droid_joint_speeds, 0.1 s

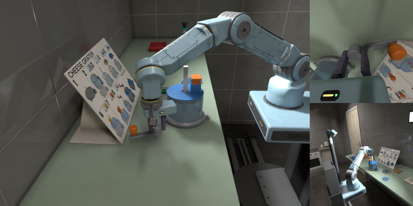R joints -32 55 4 57 -26 80 82, 618 370 66, 0 0 -100, 94 35 0, 30. Torso joints 486. Base. Camera 530 1034 536, 10 -87 -49, -99 -9 -4

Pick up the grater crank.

[0.19, -0.62, 0.18, 0.51, -0.15, 0.13, -0.96, 0.71, -0.001, 0.000, 0.000, 0.00]
